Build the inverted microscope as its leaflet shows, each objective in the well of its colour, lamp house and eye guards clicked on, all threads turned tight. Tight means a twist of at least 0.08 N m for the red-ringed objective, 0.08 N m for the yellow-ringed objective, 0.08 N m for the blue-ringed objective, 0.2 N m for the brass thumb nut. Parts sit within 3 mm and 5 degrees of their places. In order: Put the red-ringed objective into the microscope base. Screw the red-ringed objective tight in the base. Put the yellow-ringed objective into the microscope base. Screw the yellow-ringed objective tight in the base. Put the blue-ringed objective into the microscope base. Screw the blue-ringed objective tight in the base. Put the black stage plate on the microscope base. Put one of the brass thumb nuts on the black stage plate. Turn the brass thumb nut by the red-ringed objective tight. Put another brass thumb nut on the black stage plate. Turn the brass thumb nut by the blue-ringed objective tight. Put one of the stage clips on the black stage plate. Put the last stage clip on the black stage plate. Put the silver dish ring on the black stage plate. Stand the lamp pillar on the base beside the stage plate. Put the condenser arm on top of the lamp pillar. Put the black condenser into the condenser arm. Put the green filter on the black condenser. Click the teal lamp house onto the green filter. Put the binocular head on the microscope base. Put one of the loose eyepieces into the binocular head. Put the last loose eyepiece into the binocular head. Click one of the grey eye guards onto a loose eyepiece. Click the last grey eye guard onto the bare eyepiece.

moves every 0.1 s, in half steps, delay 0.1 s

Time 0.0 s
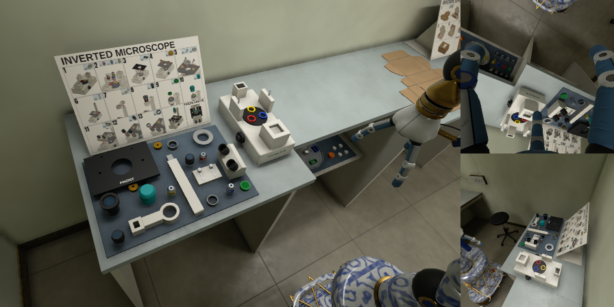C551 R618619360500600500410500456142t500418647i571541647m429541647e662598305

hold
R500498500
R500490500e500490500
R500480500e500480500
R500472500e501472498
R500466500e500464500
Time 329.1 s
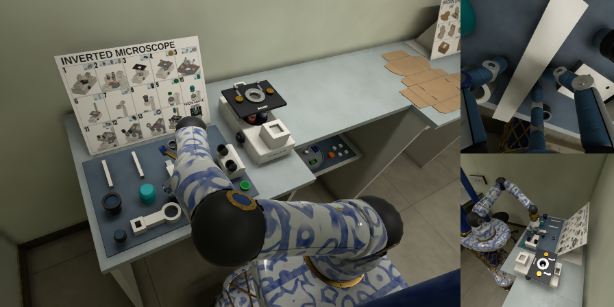C551 R497681363500600501588500548042t500450645i516509646m484509646e514583291

Rt500503501
hold
hold
R502482501t500507500i517510500m484509500
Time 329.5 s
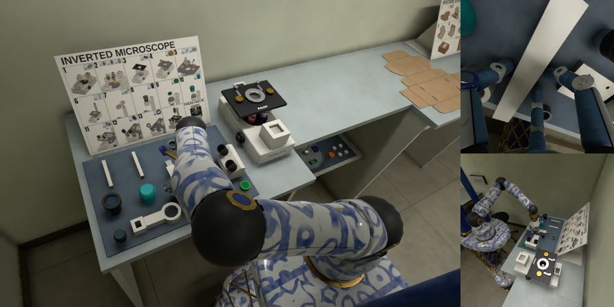C551 R497681363500600501588500548039t500455646i516509646m483510646e514583291

R502462501t500502500i522513500m479512500
R500444500t500495500i524514500m476514500
R505436498498500499500t500491500i517510500m483510500
R536446486486500491500t500493500e516470503
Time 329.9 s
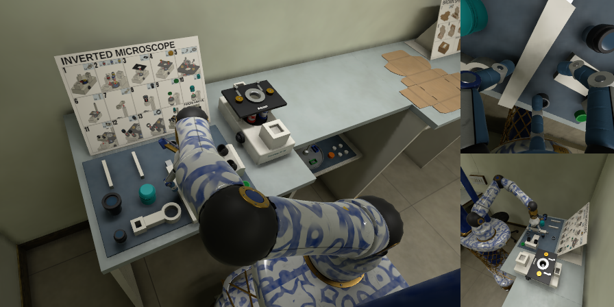C551 R498670363500600500588500548075t500453647i539522647m461523647e518576290

R558464481474500485500e506480525
R513478511467500482500e480506573
R458486542465500481500e460536610
R454510540476500486500
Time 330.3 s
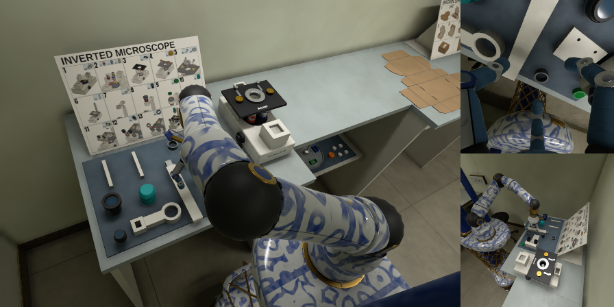C551 R500663364512597478588500548084t500450647i543525647m457525647e515578303

R477526520489500495500
R493520505496500500500
R497508501
hold
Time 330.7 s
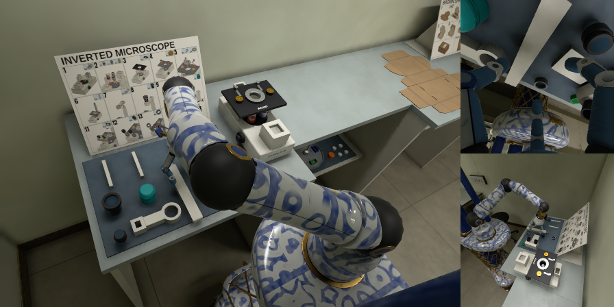C551 R497667367515595473588500548084t500450647i543525647m457525647e512582310

hold
Rt500499500i491495500m509495500
Ri486492502m514492502
Ri490494504m510494504
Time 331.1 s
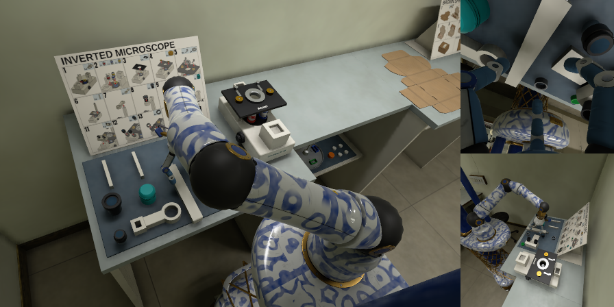C551 R497667367514595473588500548075t500450647i538522647m463522647e512582310

Ri490494503m510494503
Ri487493501m513493501
Ri484491499m516491499
Ri484491498m516491498
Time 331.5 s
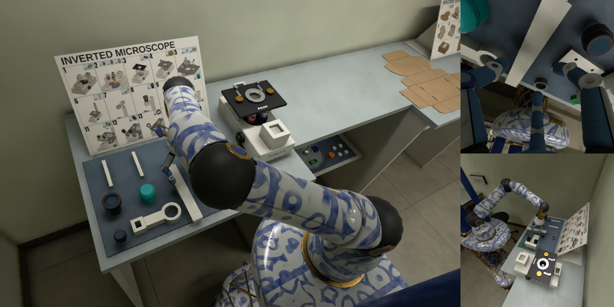C551 R497667367514595473588500548054t500449647i524514650m476514650e512582310

Ri485491496m515491496
Rm510494497
Ri494496498
hold
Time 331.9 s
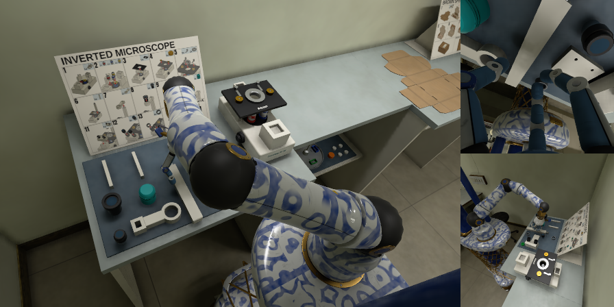C551 R497667367514595473588500548034t500449647i510506647m490506647e512582310

hold
R497504501
R495510502
R493510501501498498500
R494510499
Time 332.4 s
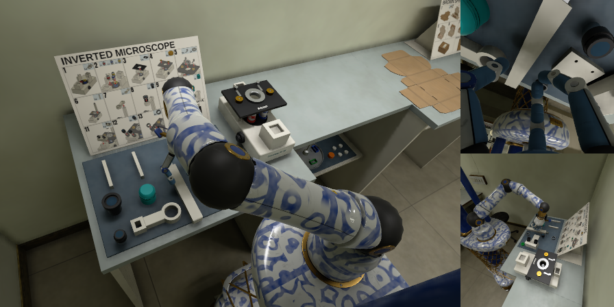C551 R496669367515595473588500548032t500449647i509505647m491505647e512583310

R496514498
R499516502
R501524503
R500534500
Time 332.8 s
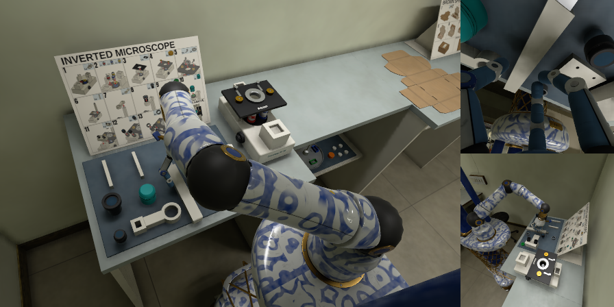C551 R496672367516595473587499549032t500449647i509505647m491505647e511585311

R501538498
R500536500
R500524500e494516499
R500512500e497510496
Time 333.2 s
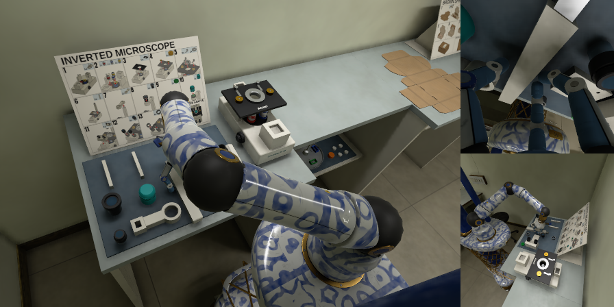C551 R496679367516595473587499549032t500449647i509505647m491505647e510588312

Re499504497
hold
hold
hold
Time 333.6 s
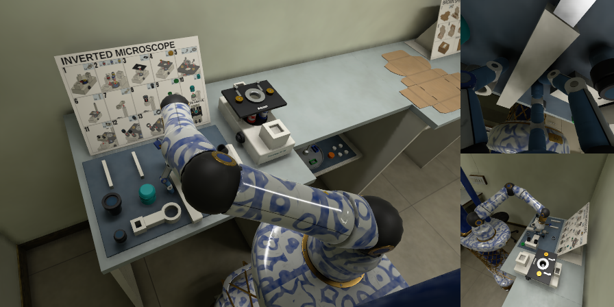C551 R496681367515595473587499549031t500449647i509505646m491505647e509590312

Ri500501501
hold
hold
Ri501502501
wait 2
Ri502502500
hold
Ri503502500
Ri503501500
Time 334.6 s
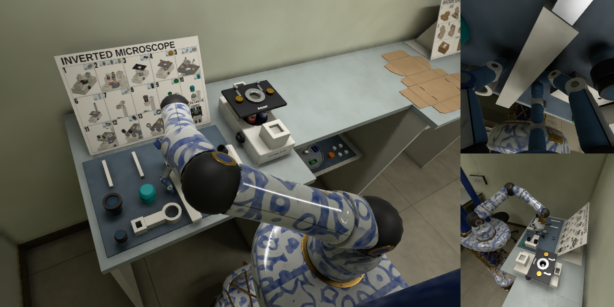C551 R496681367515595473587499549032t500449647i510506646m491505647e509590312

Ri502500501
Ri501498501
Ri500497502
Ri499496502
Ri498496501
hold
Ri500499499
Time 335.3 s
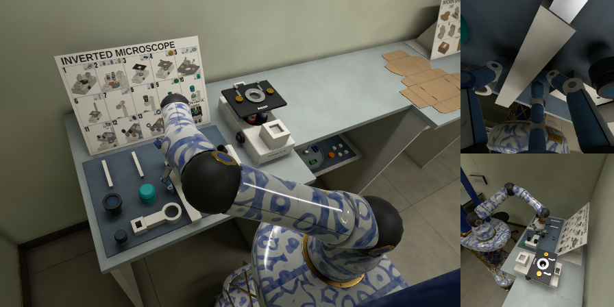C551 R496681367515595474587499549030t500449647i507503648m491505647e509590312

Ri502501498
Ri505505498
Ri503503499
Rt500504500i503503501m498501500
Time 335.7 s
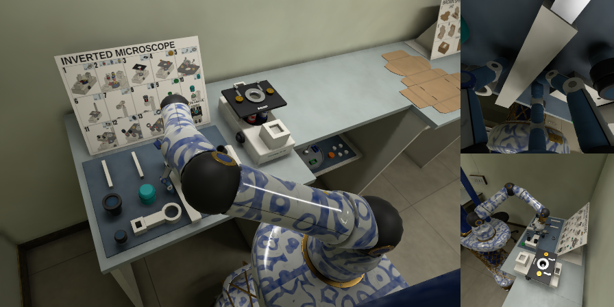C551 R496681367515595473587499549031t500449647i508503646m491505647e509590312

Rt500510500
Rt500512500
Rt500512500
Rt500505499i492496496m509495495
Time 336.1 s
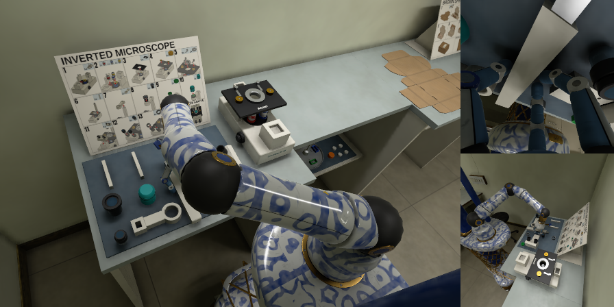C551 R496681367515595473587499549029t500457647i510506646m489506647e509590312

R502500501t500517495i478487484m524486483
Rt500529488i466480468m535480467
Rt500535484i465480461m535480461
R500496500i466481462m534481462
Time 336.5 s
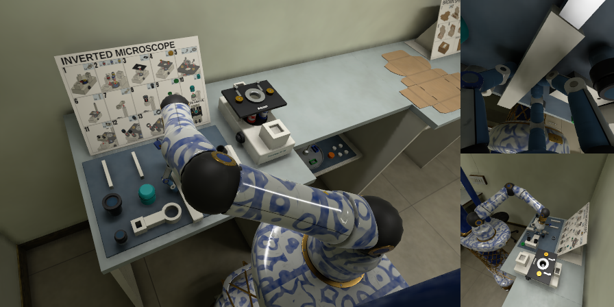C551 R496681367516595473587499549017t500462646i505502643m495502643e509590312

R500492500t500536483i463479461m537479461
R499478502
R496452503t500535484
R491422509498498508500i463479460m536479459
